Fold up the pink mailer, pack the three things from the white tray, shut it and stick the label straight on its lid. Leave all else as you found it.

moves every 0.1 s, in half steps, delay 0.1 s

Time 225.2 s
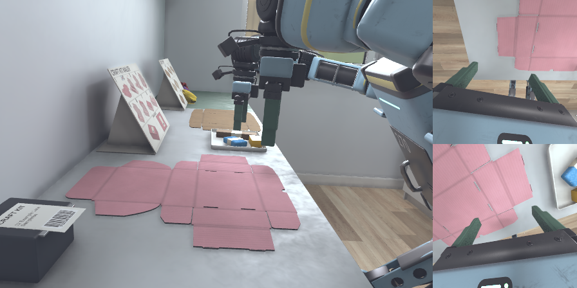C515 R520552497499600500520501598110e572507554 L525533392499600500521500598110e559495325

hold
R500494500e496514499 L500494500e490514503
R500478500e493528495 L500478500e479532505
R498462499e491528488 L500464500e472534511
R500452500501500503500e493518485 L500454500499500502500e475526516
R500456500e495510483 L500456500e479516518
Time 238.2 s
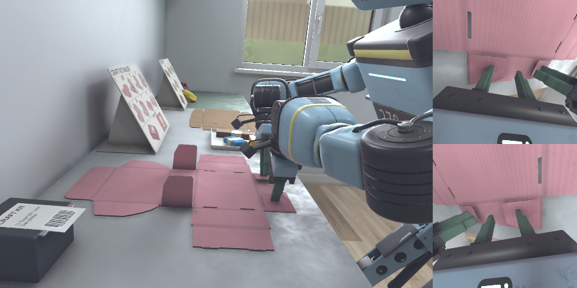C515 R537579466501591458498542591046e561536562 L538578441499591542499458591046e557528342

hold
R499500502500500500495 L499500497500500500494
R498468512 L498468487498500499500
R499432525504500499500 L499432474496500499500
R499416544515500501500e489440517 L501416456485500499500
R499424555522500499500 L502422448478500501500
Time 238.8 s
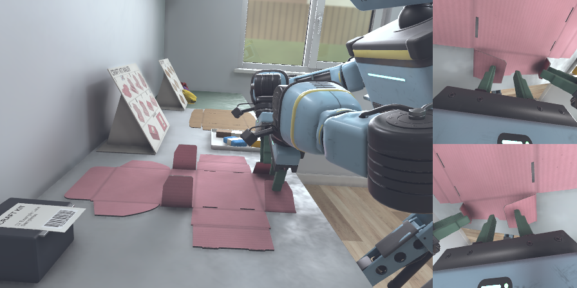C515 R537569470501592461498539592041e561532563 L538569437500592539498461592040e557524340

R499452538515500499500 L500452464485500501500
hold
R499500502 L499500497
hold
hold
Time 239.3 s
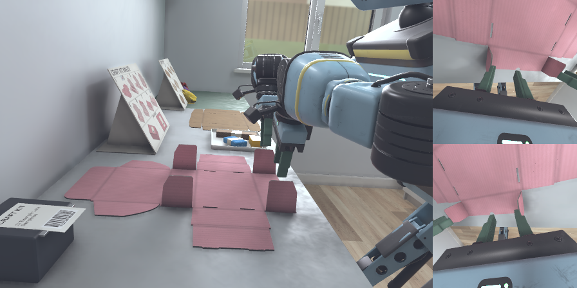C515 R537561476501595469498531595041e559524566 L538561430499595531498469595040e556516338

R497498501502496501507 L501504498497500501500
R488494504509476510500 L505520491487498512500
R476488508517456519508 L510534484478496526497e490490511
R471484511522446523500 L511540481473496533500
R469484510523444523507 L514546479472496530500
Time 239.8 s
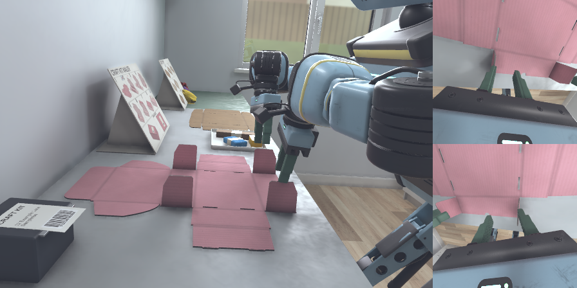C515 R533559477497597477474521594054e557522563 L539564428485597519500480598036e555515340

R467484509522446521500 L518558481473494528500
R464484510522446521508 L520564486478496526500
R466484511522444523500e486470484 L509538493488498517500
R469482510522444523507e490466492 L503508497
R468480507522446523500
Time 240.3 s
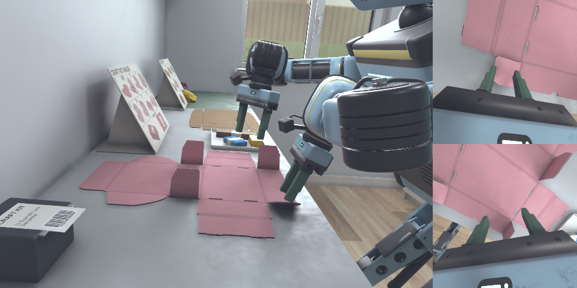C515 R524554480483598494428492569075e552515558 L542574424463593499499501600037e550517348

R466482507522446523507
R466482507522444523500
R468482505522444523507
R468480505522446523500
R471482504520450520500
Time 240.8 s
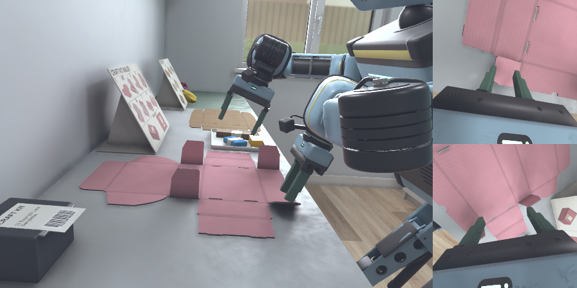C515 R515549482463593500409464519090e551509557 L542574424463593499498500600037e550517348

R482490504512468513500
R493498502
hold
hold
R527512527
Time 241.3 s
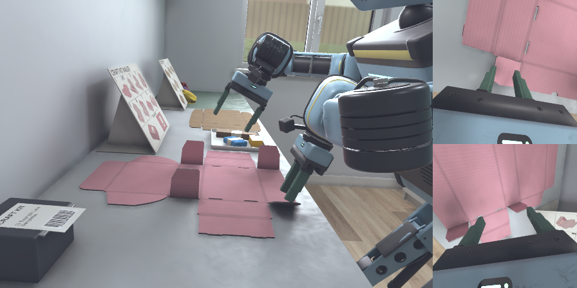C515 R512547482456590499410456499090e551507558 L542574424463593499498500600037e550517348

R555526554500502500500e543506558
R563532566500504500500
R559536560 L500498500503500497511
R546556542501502498500 L496488494515504478500
R531574526 L495476490528508459520
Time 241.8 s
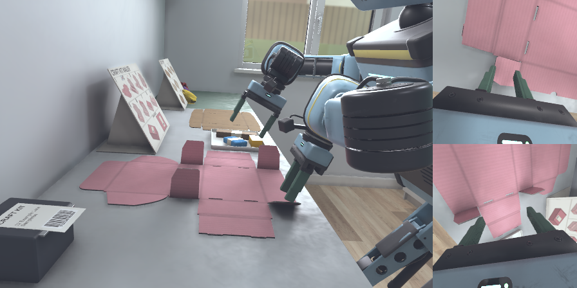C515 R525555496456590500410456500090e562510571 L542573424466594501499498600046e551517347

R516586510 L494474487536508453500
R505588498 L493482489538508459500
R502572488 L495510496535506474500
R501550485e490522486 L497538501528504487500
R500526489 L501530515517502495500
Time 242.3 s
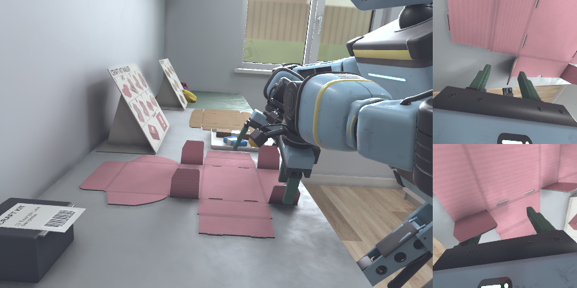C515 R528576497456590501410456501090e566521573 L541571422499594533501467594059e563518330

L501508526509500499500
R500502500 L501498532506500500500
L498494533
L498476540506500500500
L500462547510498502495
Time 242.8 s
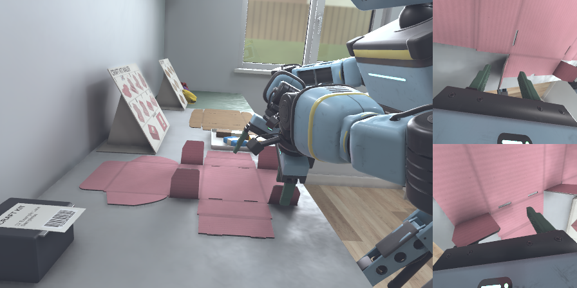C515 R528578496456590501410456500090e565522572 L541573429501591541501459591059e563522332

L499472555e470492536
L502494560500500500492
L500516559496500499500
L501532556
L501540545497500501500
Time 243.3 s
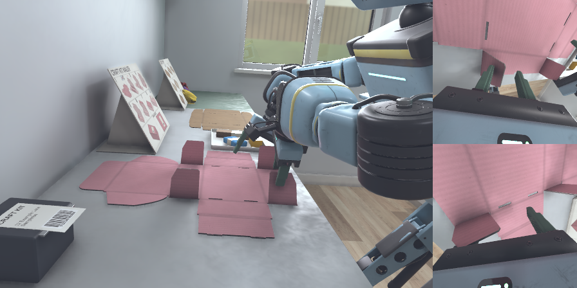C515 R528578496456590501410456500090e565522572 L541570445500590543500457590046e554522343

L500544534
L501532520
L502518507
L500510500
L500506500
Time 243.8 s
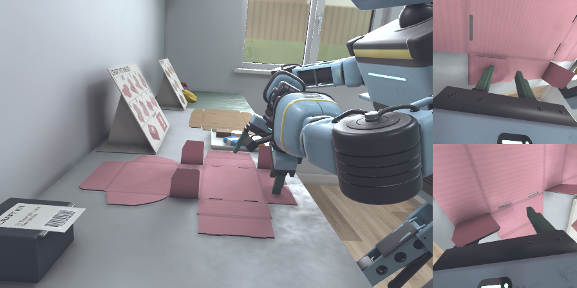C515 R528578496456590501410456500090e565522572 L541578451500591542500458591046e551528351

hold
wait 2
L499498497501500498494
L498468487500500500500
R500496500 L499432474496500501500
R500466506 L500422458487500502500e493436483
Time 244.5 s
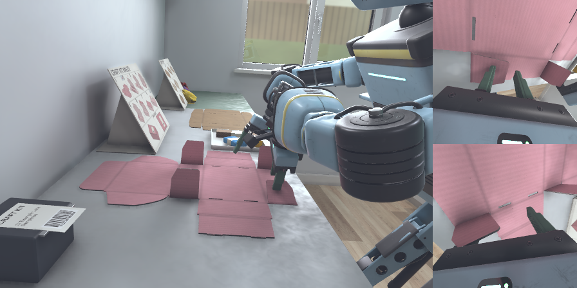C515 R528578496457590501410457500090e565522572 L541571448500591541500459591040e551524349

R498430512 L501432449477500504500
R499414508 L503458456473498516500
R497412501 L507484469472496524497
R481420493 L510500474472494530500
R462430486e476460478 L510504478473494533500
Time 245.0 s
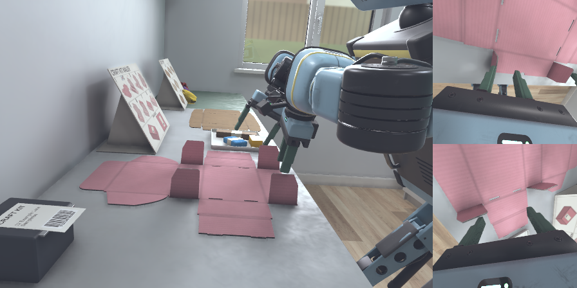C515 R527558498456590500410456501090e565514574 L542562438486597520502480598037e549512349

R444444480e469466469 L511506481473496533500
R437458475e467476467 L509506482476496532500
R459478483 L504504489485496518500
R485492495 L501500496
hold
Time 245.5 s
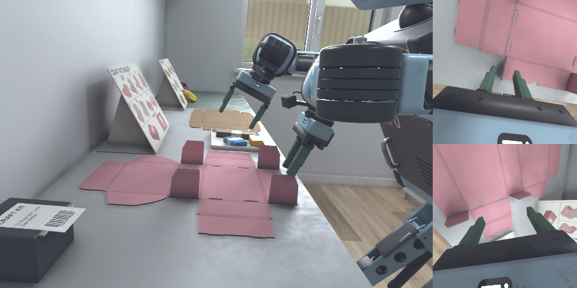C515 R515547493457590501410457501090e558506567 L544563434462593501500499600037e545506359

hold
R500500500 L500524500499500515500
L500548500499500527500
L501556503499502532500
L499550502500502530463
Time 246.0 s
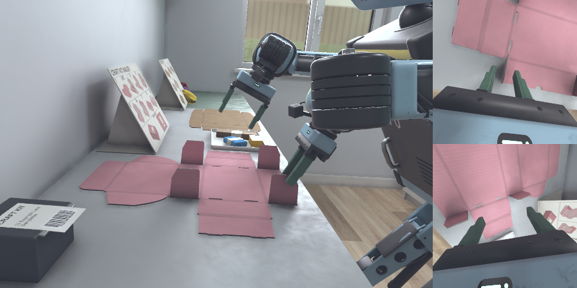C515 R515547493456590500410456501090e558506567 L544570434451587500500501600037e544510362

L500530500502500518500
hold
L500500500499500502500
hold
hold
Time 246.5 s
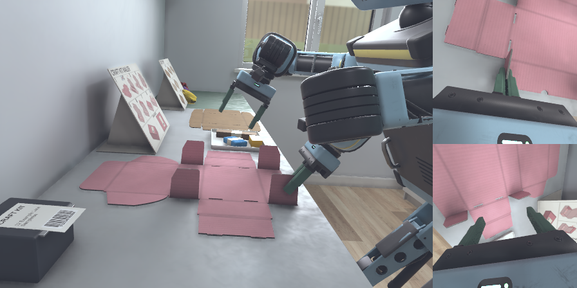C515 R515547493456590500410456501090e558506567 L544575434441581500501500600002e543515366

L500500500501500496500
R489504500 L494494500499500478500
R480508501 L485488499499500461500
R485506501 L481488500500500453500
R496502501 L483488500500498453500
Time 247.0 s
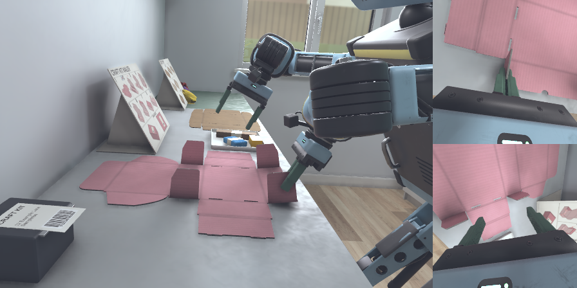C515 R513548493456590500410456501090e558507567 L542573434458591500501500600002e544512362

L483490500499498451500
L481492500499500451500
R500506500 L478494501499498451500
R500512500 L478498501499498451500
R500518500 L478500501499500451500
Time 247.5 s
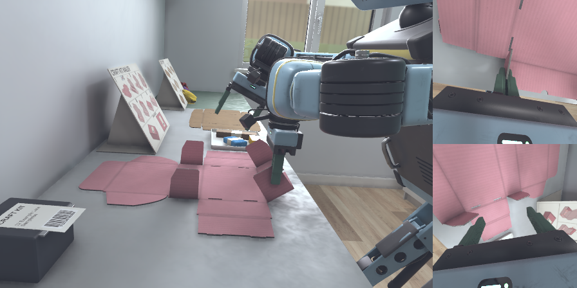C515 R513548493456590500410456501090e558507567 L537570434502600500501500600002e545510357

R500520500 L479502499499500451500
R500522500 L479504499498500452500
R500524500 L479506499498500452500
R500524500 L481508500498500452500
R500524500 L481510500498500452500
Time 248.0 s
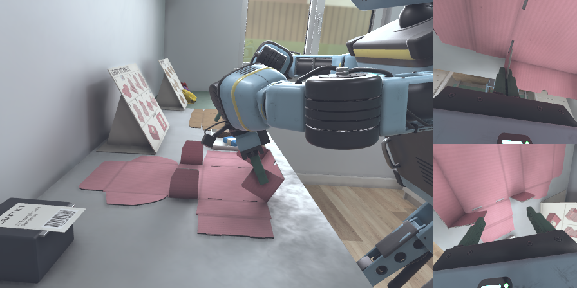C515 R513554493456590501410456501090e558510567 L531570434547589500501499600002e543516365

R500524500 L481512500496500452500e490514573
R500522500 L483512500497500456500e490504579
R500518500 L489508500497500473500e498504552
R498512499 L498504499497500490528
R500510500 L501502498498500499500
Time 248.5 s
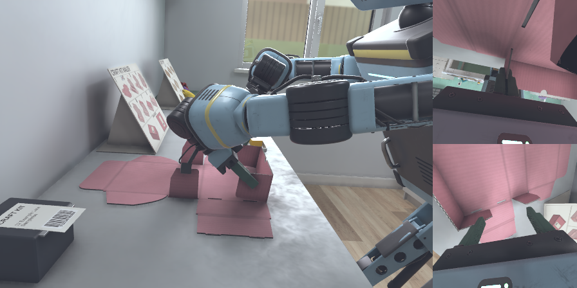C515 R512559493456590500410456501089e558513567 L526572434574567500500500600003e541520382

hold
hold
L497496501499500502500
R496512501 L478466501500500511500e494458498
R491514501 L457434501501500522504e492430497
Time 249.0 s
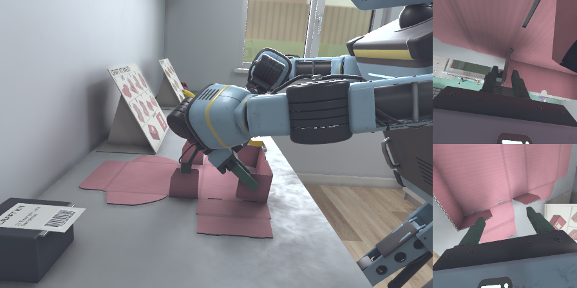C515 R512560493456590500410456501089e558513567 L526572434573568500501500600030e541520383

R494514500 L438432501499500532500e492432505
R498514499 L427452501500500536500e496446511
R502512501 L416476502500500540500
L410494501501500543500
L408504501501500545500
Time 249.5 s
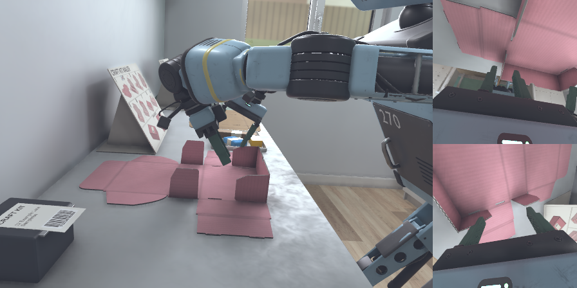C515 R510561493456590500410456500089e558514566 L507559434547588500500500600034e540504385

L408506501500500547503
L408506501500500547500
L412504502501502543500
L442502500501500528500
L478502501
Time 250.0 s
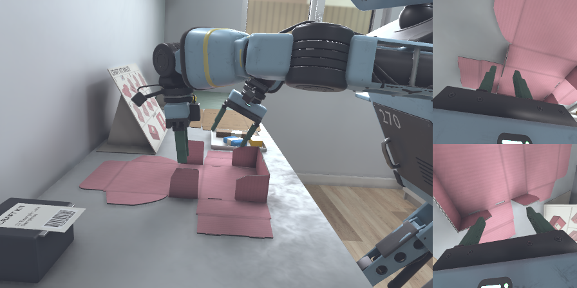C515 R510561493456590500410456501089e558514567 L483559434509600500501500600037e540500388

hold
hold
hold
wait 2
R504512501501502498500 L500526500499502497500
R504514501499504497497 L500550500500502494500
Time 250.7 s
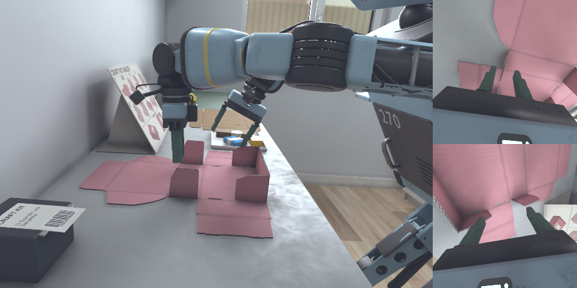C515 R510561493456590501410456501089e558514567 L482560434507600500500500600037e540500389

R506514502499506496500 L497558501499500491500
R503510503 L497552501499500491463
R504510501501502498500 L499532502
L500510500
hold
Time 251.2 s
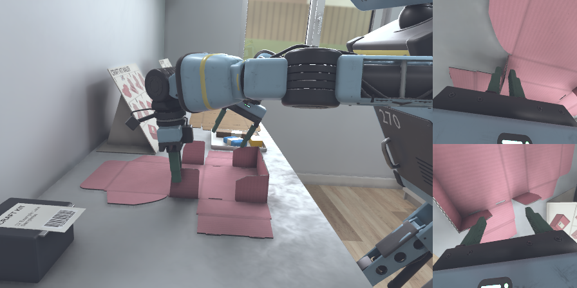C515 R511562493458591502409458504085e558514566 L482572434514599500501500600010e540509396

R504510501500500500503
hold
R504510501 L497500497499500502500
L501496498498500510500
L505492498499500521500
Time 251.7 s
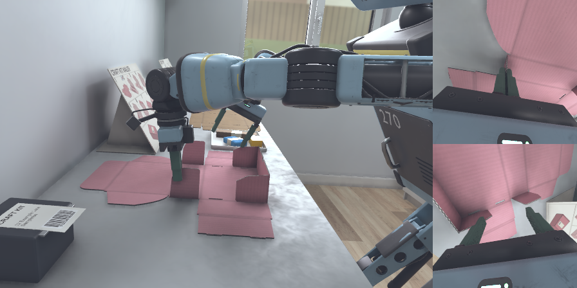C515 R511561493458591502409458504086e558514566 L482572435513599500501500600002e540509395

R504510499 L508490496499500525500e499464427
L510490497501500526500e502464437
L512490496500500534500
L518488498500500540500
L522488497501500545500
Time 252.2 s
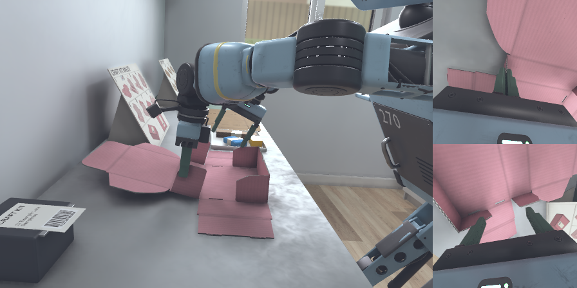C515 R511561493458591502409458504086e558514566 L485569435486599500501500600002e540500378

L527490497501500549500
R502512501499500496500 L529492498501500551500
R502514501499502491500 L529496498501500549500
R500516500499500485500 L529500498501502549500
R500518500499500478500 L530504498499502549500
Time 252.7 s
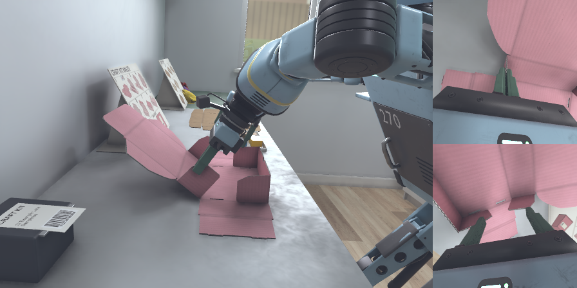C515 R511562493462593502408462504087e557514566 L492566434442582500501500600002e544491366

R500520500500500477500 L523506500500500534500
R500522500499500478500 L511508500500500513526
R497518501499500485500
hold
R502518501499500496500
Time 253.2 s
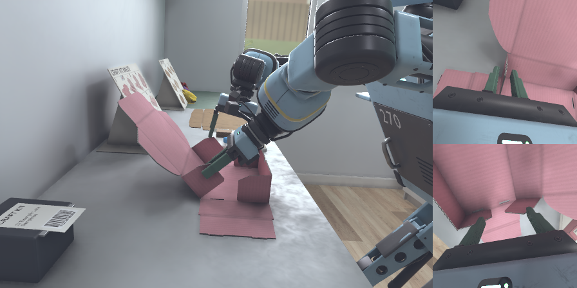C515 R510564493478597501403478504088e555514563 L497567434426568501501500600028e543493366

R504518501499500496494
R506520502500500494500 L517482500
R510520502501500492490 L546456496501500498494
R515522501500502489500 L557454472501500492500
R516524502500502487491 L548474437500500483490e532462435
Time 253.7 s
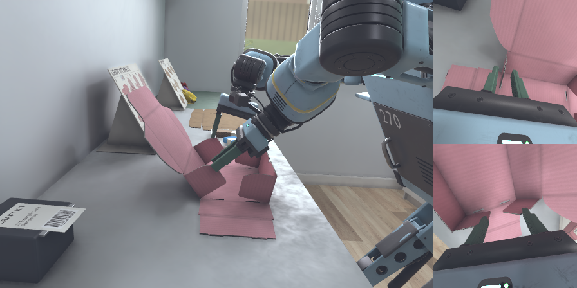C515 R510564493477597501403477505073e555514563 L503561433428569501502500600022e544490364

R517526500501500485500e497502497 L536492413498500476500
R513526500500498483492 L530500405499500472493
R513528500499498480500 L526506405501498468500
R510528502500500481492 L524512404500498466500
R512530502499502480500 L517524413498500459500
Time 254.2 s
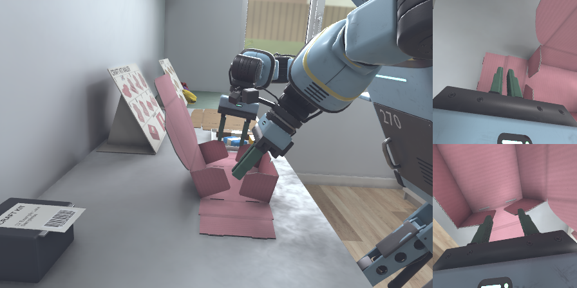C515 R513565493487599500401487504048e555513563 L513559409446584501501500600010e557483341

R510528502499502478493 L507536428498500452490
R510530502499502474500 L499546444498500448500
R508526501499502472495 L496552454498500448500
R508528503499500478500 L495564466499500455500e477528517
R503524503500500489500 L496576477499500468500e473532522
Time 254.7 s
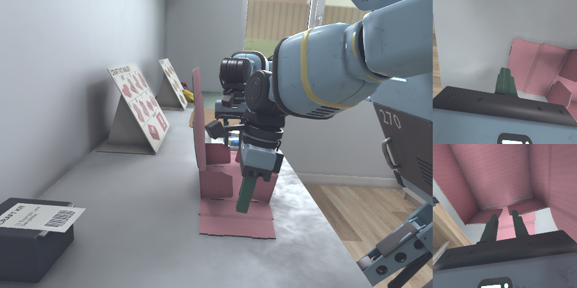C515 R516566493506600500400506506030e553515560 L515570392488599500501500600000e563487332

R501522503 L498572489498500482500
L499554496
L498530499
L497512501
hold
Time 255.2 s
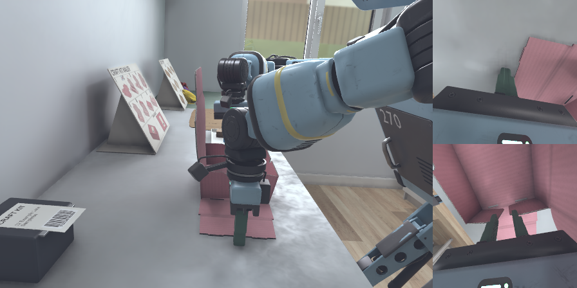C515 R516566493508600500400508506030e552515559 L515584390500600500501500600000e558494336

hold
R499524502501498504492 L500506511
R497526501502496513483 L503504520500502500500
R497522501500494517500 L505504527
R499514502500494517500 L504502525504502499500
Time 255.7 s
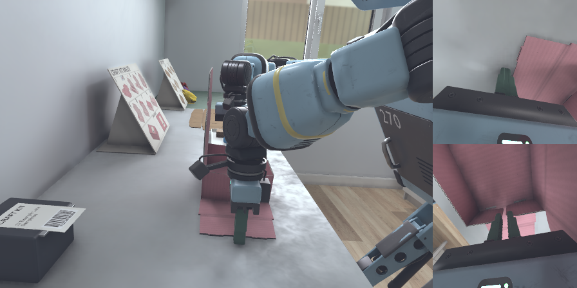C515 R515568493501600500400501504012e553515560 L515584391500600499502501600000e557494337

R499514502500498511500 L502496518518500498500
L498486510530500498500
L499476508536500500500
L500470513538500501500
L499468521539500499500
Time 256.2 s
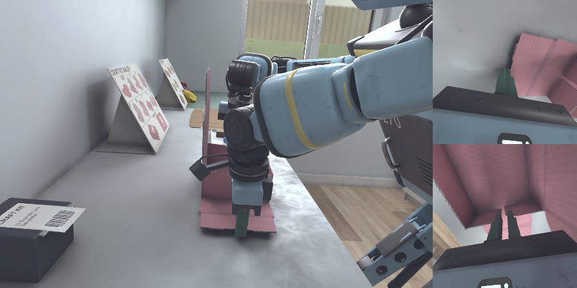C515 R515568493494600500400494502012e554515562 L516580394500598521502479598000e562497331

L499466527537500498500
L497468531534500500500e520514480
L499472538530500500500e510508491
L501480545517500500500
L499486549504500499500
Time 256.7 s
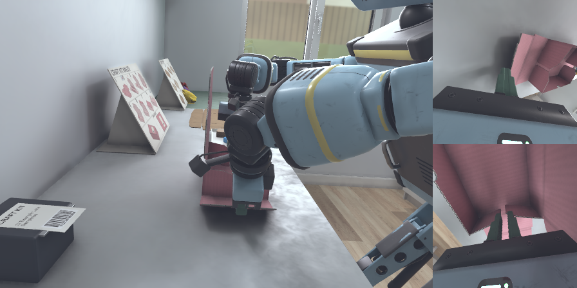C515 R515569493494600500400494502013e554516562 L516572402501587549502451587000e569501324

L501478549492500499500
L501464549485500501500
L501456551480500501500
L500458553480500501510
L500460558487500502506e468454554
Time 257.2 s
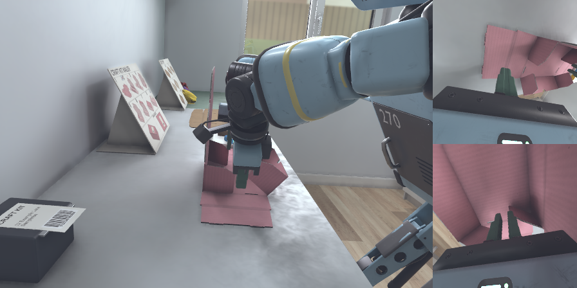C515 R515569493494600500400494502013e554516562 L516563417500593537502463593007e559492335

L502464558494500500508
L502472554496500499500
L499482549498500499528
L498492540
L499496532
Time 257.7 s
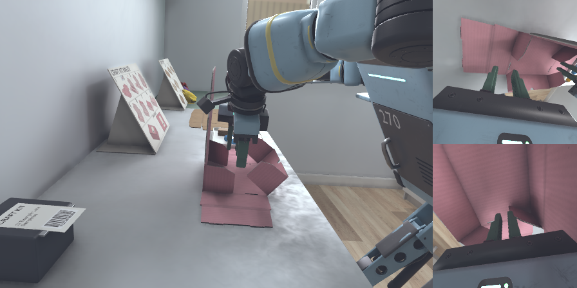C515 R515570493494600500400494502013e554516562 L516556430501594534502466594035e553486345

L500500517
hold
hold
hold
L500500500
L505500504499500504500
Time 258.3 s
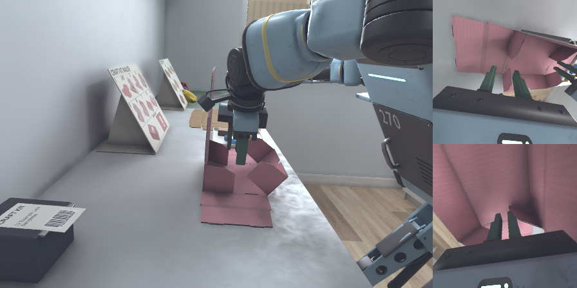C515 R515570493494600500400494502013e554516562 L516556433501594534502466594035e552486348

L529504519485498518500
L555506537469494531500e493422572
L568504546463494538500e493406608
L567506545465494538500
L549524530475494529500
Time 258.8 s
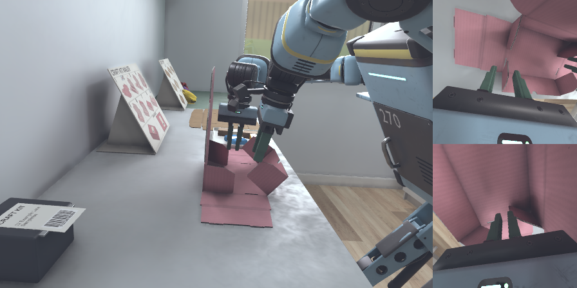C515 R515569493494600500400494502013e555516562 L530557442473596509504492600035e550468369

L528544517483496517500
L512558507
L503558503497500501465e483530528
L500536500500500500500e492518516
L502512501
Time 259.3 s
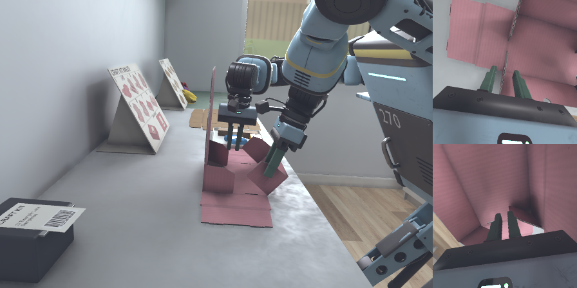C515 R515570493494600500400494502013e554516562 L534570445466594500502500600028e547471382

hold
hold
hold
R499502502
R495494513
R489486524
